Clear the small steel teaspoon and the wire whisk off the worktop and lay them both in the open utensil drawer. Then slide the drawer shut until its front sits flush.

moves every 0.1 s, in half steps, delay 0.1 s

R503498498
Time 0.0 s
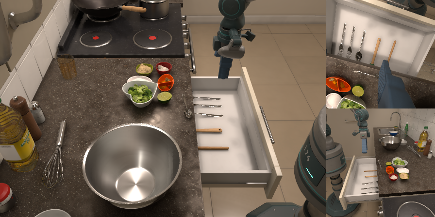C543 R548650451500600500500500400090e614526418

R498500497498506501500
R491506494496514501500
R484512491494524502500
R479518487493532500500
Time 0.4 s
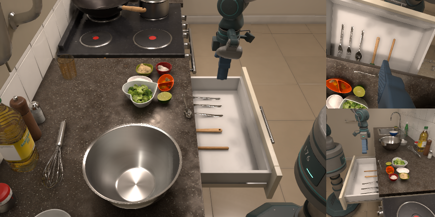C543 R547651451500600498493498400090e613527419

R477518487491536501500
R474520486491536501500
R475520488491536501500
R476520485491538501500
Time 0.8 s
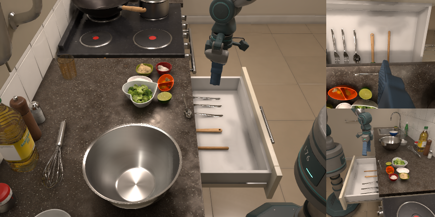C543 R541655448499600492468492405090e608530421

R474518486491538501500
R475520488490536499500
R475520488488536501500
R475520488488536501484
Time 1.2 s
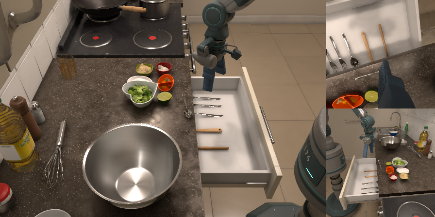C543 R536660446496599486444486418090e603533424

R475518488490538499500
R474520486491536497469
R474520486488536496500
R476520485488536496487
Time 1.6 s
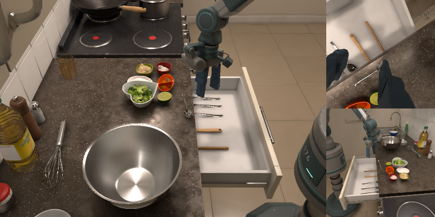C543 R530665444493598480425482437059e598537426

R475518488488536496500
R475518488488536493500
R477520487488536493500
R474520486488534493500
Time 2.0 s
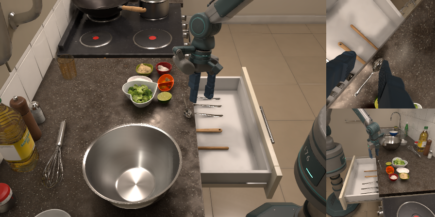C543 R524669442492596473410481460048e592542429

R476520485487534494500
R475518488487536494500
R479516490489532495500
R484512491492524496500
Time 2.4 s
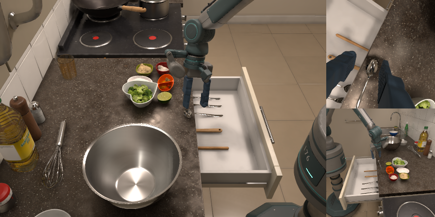C543 R518674439489594467402483486048e587546431

R491506494496514498500
R498500497
hold
hold
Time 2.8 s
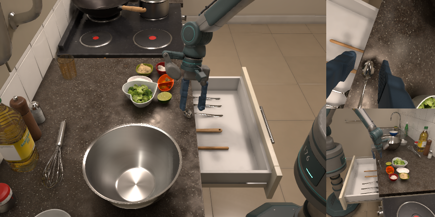C543 R516675439487593465401485495048e585549432

hold
hold
hold
R505496497
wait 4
R501502497500498500500
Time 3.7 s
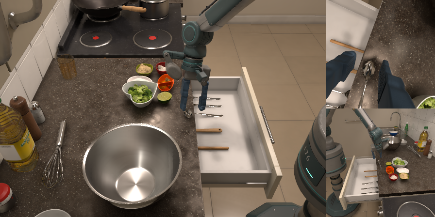C543 R517675438487593465401484495048e586548432

R501506497
R502510499500496500500
R502508499
R502508499
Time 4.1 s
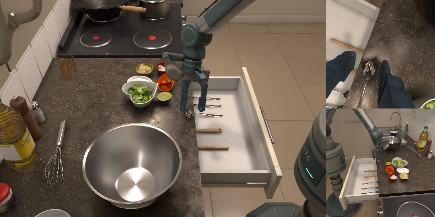C543 R517677438488593465401485492048e585549432

R502508499500498500500
R502510499500496500500
R500510500
R502510499501498502500
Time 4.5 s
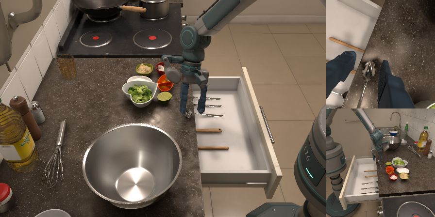C543 R516679439489593465402485491048e583551433

R502508499
R503508498
R502508499500500500500
R503510498
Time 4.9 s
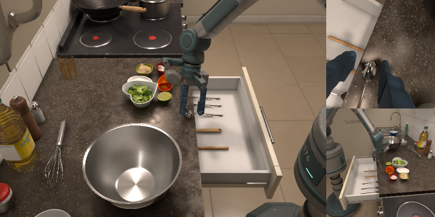C543 R516682439489593465402484490048e582552433

R502510499
R502510496
R501510497
R503510498
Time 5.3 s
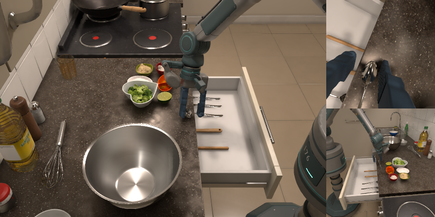C543 R516684438489593465402484490048e581554434

R502508499
R502508499
R502510499
R502498499
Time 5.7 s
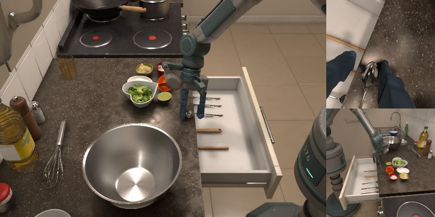C543 R516686439488593465402484490048e580555434

hold
hold
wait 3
R503498498500500500492
hold
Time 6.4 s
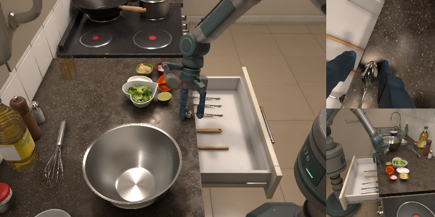C543 R516686439489593465402484490048e581555434

hold
hold
R501498497500500500487
hold
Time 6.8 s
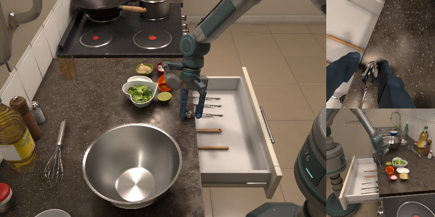C543 R516686439489593465402484490040e581555434

hold
hold
hold
hold
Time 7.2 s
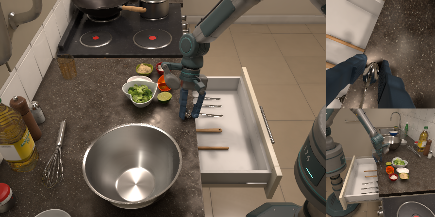C543 R516686439489593465402485490028e580555434

R503498498500500500490
R503498498500500500490
R503498498500500500490
R503498498501500502490
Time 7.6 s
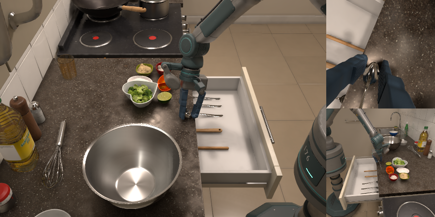C543 R516686439489593465402485490026e580555434

R501496497501500502490
R501486497498500501492
R502474499498500501486
R502462499500500500500
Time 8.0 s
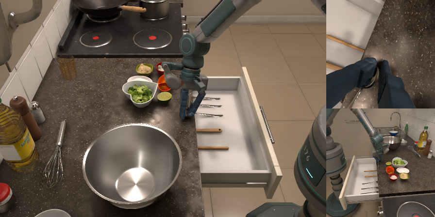C543 R516685438489593465402484490007e581554434

R502468499
hold
hold
R502498499
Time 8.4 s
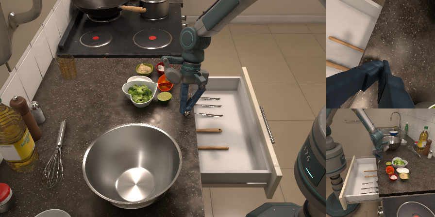C543 R516680439489593465402484490000e583552433

hold
hold
R501496502504508499510
R497496507508516502526
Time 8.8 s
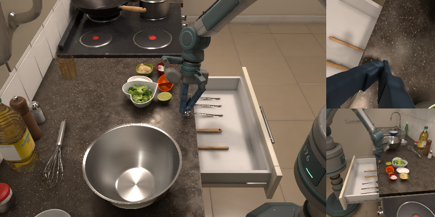C543 R516680439489593465402485490000e583552433

R495494511511524502500
R494494513516528502526
R494492516517530500500
R493492514516530502510
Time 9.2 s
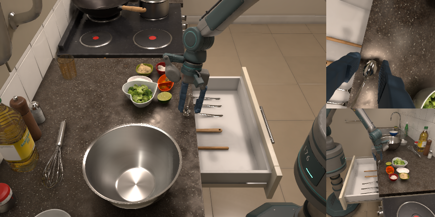C543 R515679442483595476401484506042e585549431

R496494512513524501500
R497496509510518501500
hold
hold
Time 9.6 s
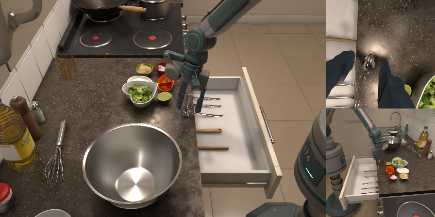C543 R514679444480597486404483521050e586546428

R503496498
hold
hold
hold
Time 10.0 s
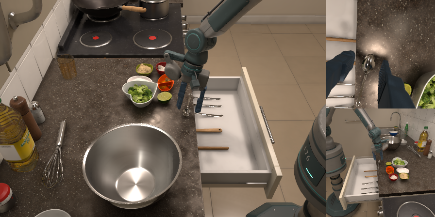C543 R514679444480597487404483521050e586546428

R502500499500500500496
R502506499
R502510499500498500500
R503510498
R503508498501498502500
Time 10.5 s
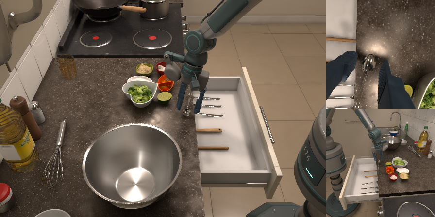C543 R514680444480597486404483520046e585547428

R503508498
R502510499
R502510499
R502510499
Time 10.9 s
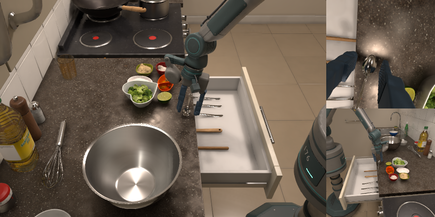C543 R514683444479597487403482519046e584548429

R503508498
R502508499
R502508499
R502510499
